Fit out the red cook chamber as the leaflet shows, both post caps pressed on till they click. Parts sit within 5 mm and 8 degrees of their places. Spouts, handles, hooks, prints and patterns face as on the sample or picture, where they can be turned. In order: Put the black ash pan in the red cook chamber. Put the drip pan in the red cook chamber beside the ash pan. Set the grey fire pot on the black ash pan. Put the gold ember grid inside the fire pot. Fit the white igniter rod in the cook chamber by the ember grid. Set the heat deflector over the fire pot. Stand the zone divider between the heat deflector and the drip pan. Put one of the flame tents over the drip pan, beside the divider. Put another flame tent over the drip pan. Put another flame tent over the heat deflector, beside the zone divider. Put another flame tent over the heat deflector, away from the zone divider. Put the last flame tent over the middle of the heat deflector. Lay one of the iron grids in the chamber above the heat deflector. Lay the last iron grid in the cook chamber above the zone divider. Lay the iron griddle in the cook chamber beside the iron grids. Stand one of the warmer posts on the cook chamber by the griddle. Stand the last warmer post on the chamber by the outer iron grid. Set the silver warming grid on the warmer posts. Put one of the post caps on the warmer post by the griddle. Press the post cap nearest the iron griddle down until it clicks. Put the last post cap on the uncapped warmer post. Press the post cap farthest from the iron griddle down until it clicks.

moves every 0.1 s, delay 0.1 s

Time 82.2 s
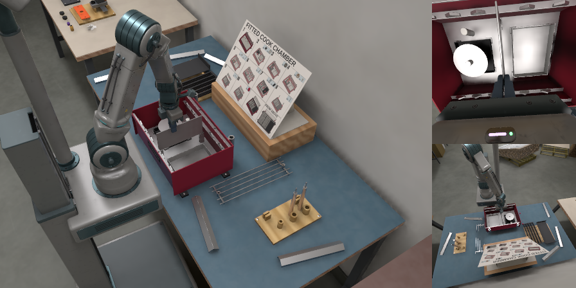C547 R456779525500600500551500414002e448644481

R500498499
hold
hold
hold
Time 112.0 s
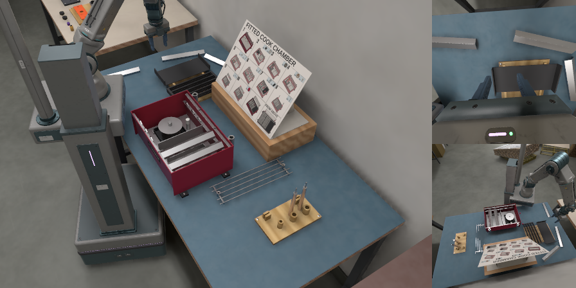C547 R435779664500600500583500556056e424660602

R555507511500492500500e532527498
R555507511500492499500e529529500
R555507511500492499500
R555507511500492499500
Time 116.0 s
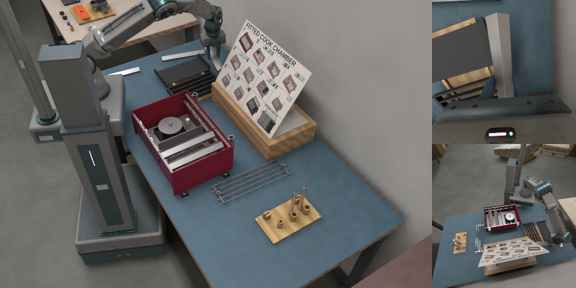C547 R491786653501600501598499520036e443678594

R477481459500534500500
R478481458499535500500
R478482458499534501500
R479483456500534501500
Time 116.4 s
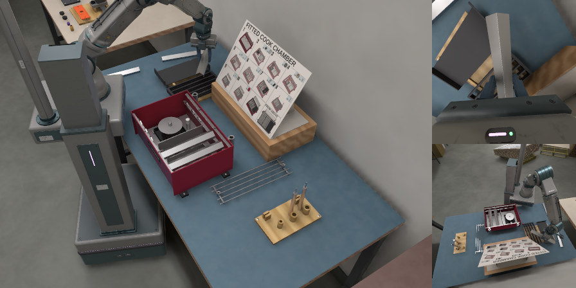C547 R480778634501600500593499464036e431662587

R479483454500533500500
R479484452500531500500e469475480
R480485451500528501500e471478480
R482487449500525501500e471480482
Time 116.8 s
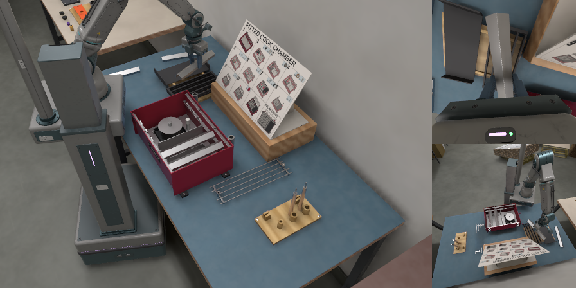C547 R472772616501600500570499429036e418651579

R483488449499519500500e472483483
R484490448499512500500
R486491447500506501500
R487493447500502501500
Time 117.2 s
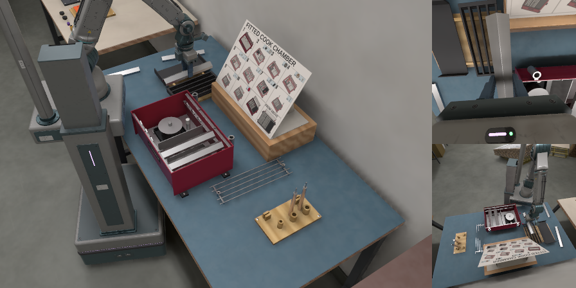C547 R465767591501600500550499414036e407644571

R489495447
R491496446
R492498445
R492499446
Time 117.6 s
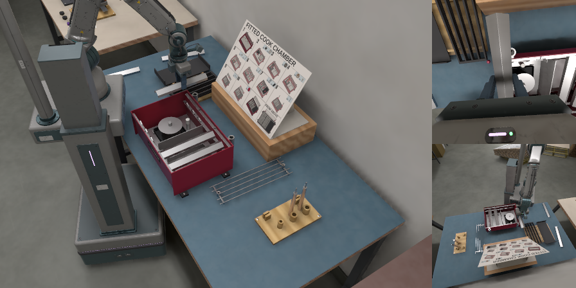C547 R461765571500600500550499413036e400642565

R493502446
R493506447e499503479
R494516450e506507475
R494524457e513510475
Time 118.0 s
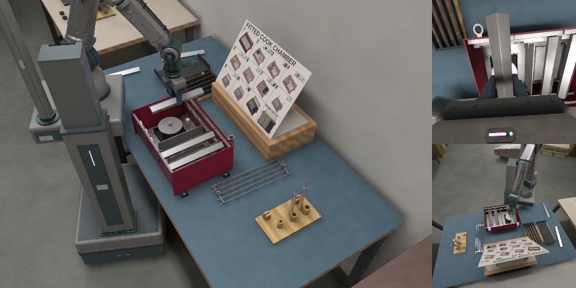C547 R457767548500600500550499413036e400643556

R496528474
R498526489
R499516498
hold
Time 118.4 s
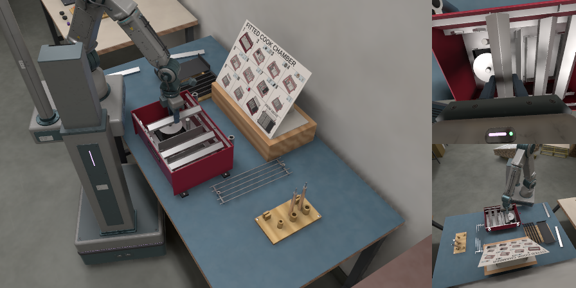C547 R456779538500600499550499413036e407648550

hold
hold
hold
hold
R500499500
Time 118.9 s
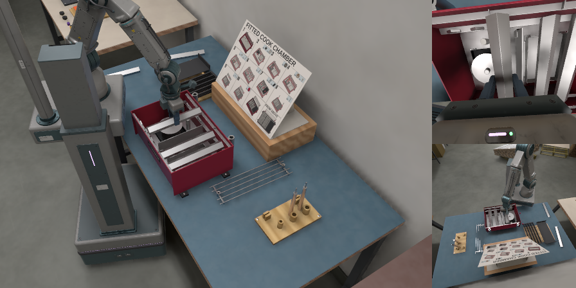C547 R456779538500600499550499413036e407648550

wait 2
R501501498
R502503496
R502507497
R500510499
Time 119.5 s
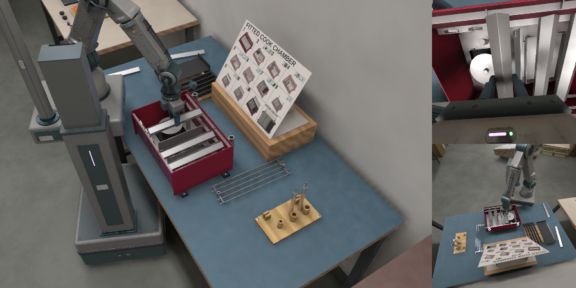C547 R456781537500600499550499413036e408649549

R500510500
R500510500
R500510500
R500509500
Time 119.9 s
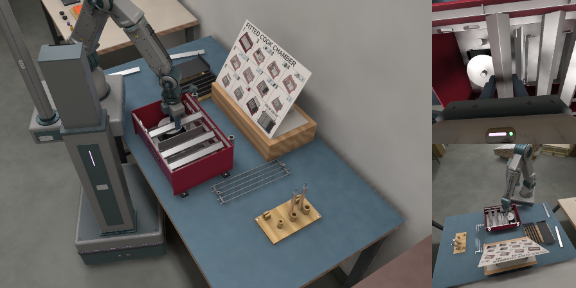C547 R457785537500600499550499413036e412651548

R500505500
hold
hold
R500502501
R500505501
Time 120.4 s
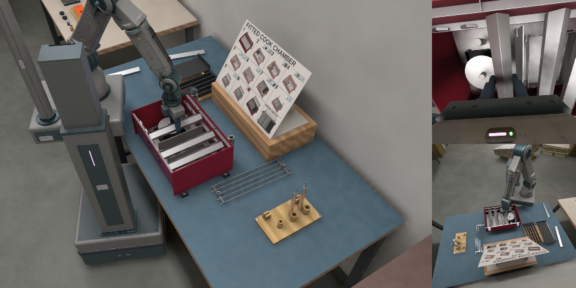C547 R457786537500600499550499413036e413652547

R500507500
R500506500
hold
R499501500
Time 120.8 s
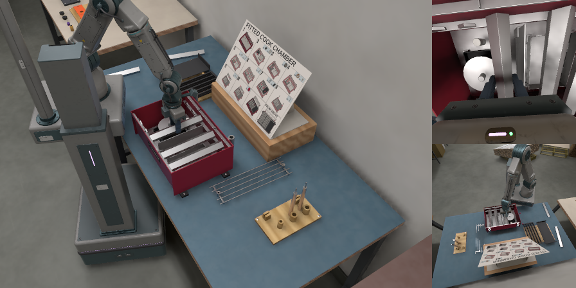C547 R457789537500600499550499413036e415653547

hold
hold
R500501500500500500510
R500501500500500500505
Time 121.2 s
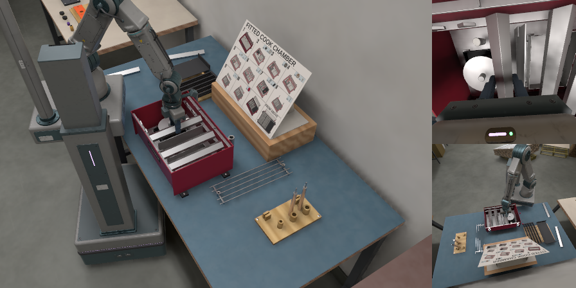C547 R456789537500600499550499413036e415653547

hold
hold
R500498500
R500487500
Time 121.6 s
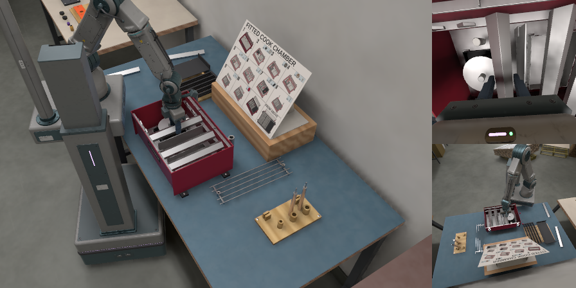C547 R456788537500600499550499413041e415653547

R500474501
R499460505
R498453510500500500515
R496454521
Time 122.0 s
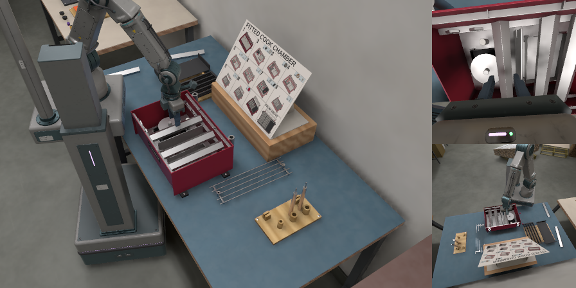C547 R456774539500600499550499413056e403646553

R494460532
R492474543
R491487549500501500500
R490499552
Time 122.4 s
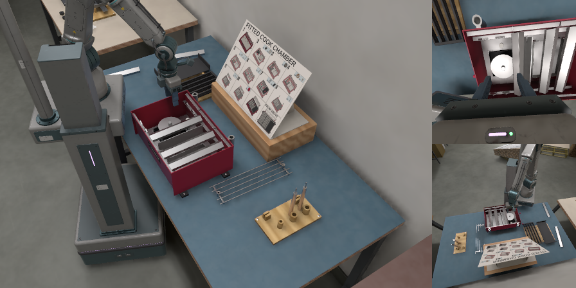C547 R453762556501600499549499413056e392640564

R489506552
R488510552501501500500e502500509
R487511552501502500500
R485511551
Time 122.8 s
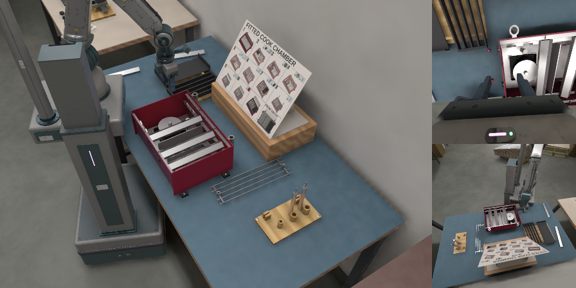C547 R448765578501600499548499412056e392639569

R483511551500501500500
R480511550
R477511548501501500500
R475511547501502500500
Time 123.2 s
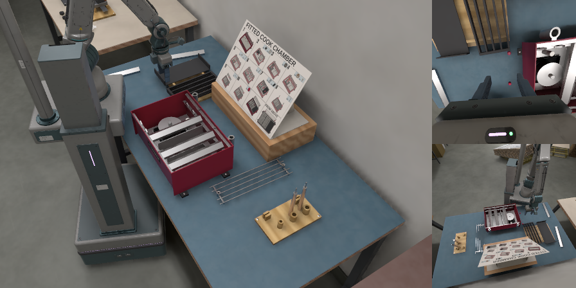C547 R438770602501600499546499411056e394640576

R472511546
R469511544
R467511542500501500500e506504519
R463512539500502501500
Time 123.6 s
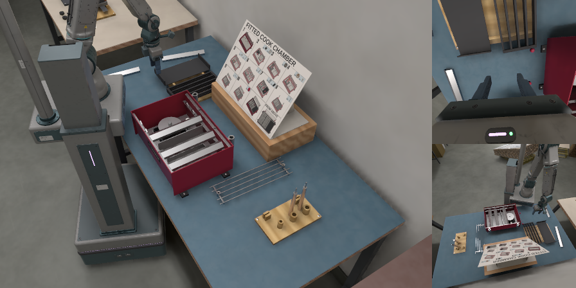C547 R427775619501600498545498411056e396641585

R461512537501502501500
R458511534
R455511531501501500500
R454511529500502500500
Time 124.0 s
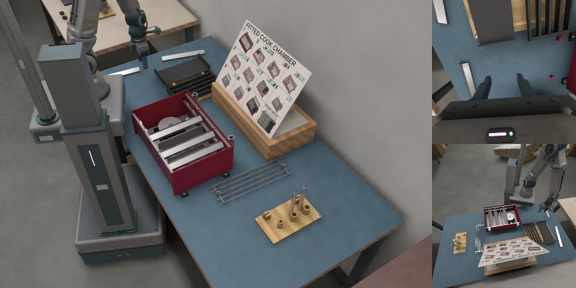C547 R409779634501600499543499410056e395643596

R454511528
R454510527
R453511527501501500500
R454512527
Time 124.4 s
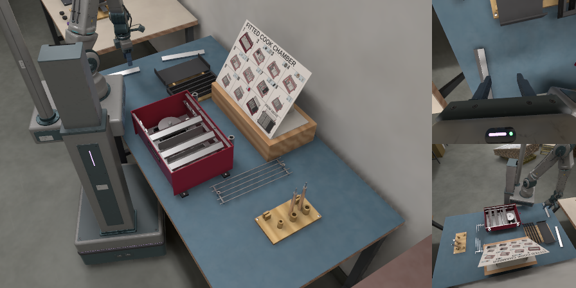C547 R389784645501600499541499409056e389645610

R456513525
R465514520e487512528
R476513514e491511523
R488508507500501501500
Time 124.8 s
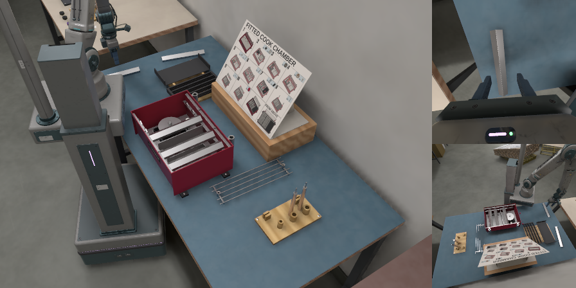C547 R374790654501600499541499409056e382650622

hold
R500500500
hold
R500502500
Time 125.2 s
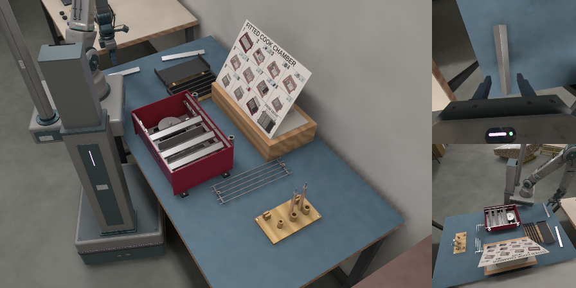C547 R373791655500600499540499409056e382651623

R501511500
R501521500501500500500
R501531500
R500535499
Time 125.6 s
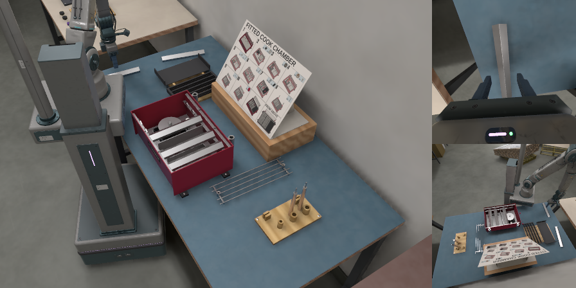C547 R374801655500600500540500409056e379656631

R501533500
R501528500
R500521500
R500514500
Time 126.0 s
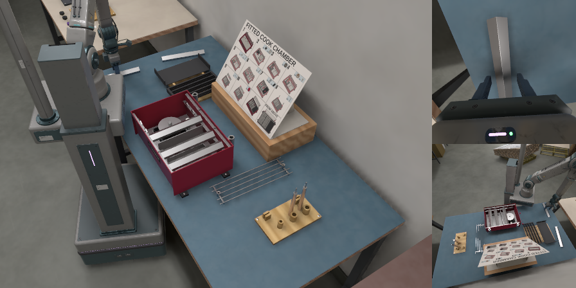C547 R374811655500600500541500409056e374665643

R500507500
hold
hold
R500500500500500500460
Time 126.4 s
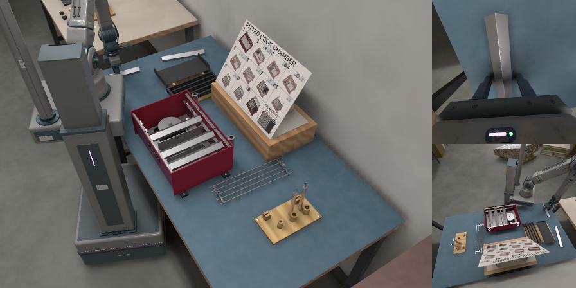C547 R374813655500600500540500409056e373667645

R500500500500500500460
R500500500500500500460
R500500500500500500490
R500498500500500500490
R501487500500500500490
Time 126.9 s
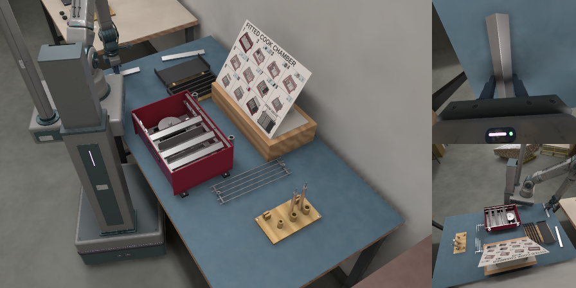C547 R374812655500600500540500409036e373667644

R504475499
R515465495500499500500
R528461492
R540467489500499500500
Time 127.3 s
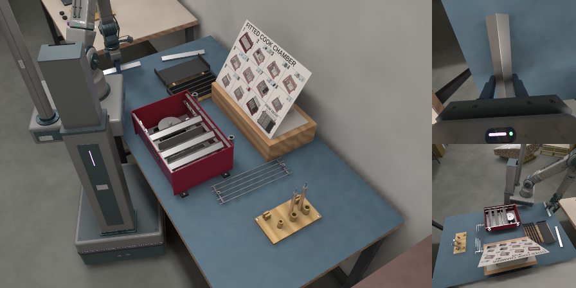C547 R380800653500600500541500409036e383656631

R547476487e542485460
R549483484499499500500e539491463
R550486481e533493464
R548486477500499500500e527493463
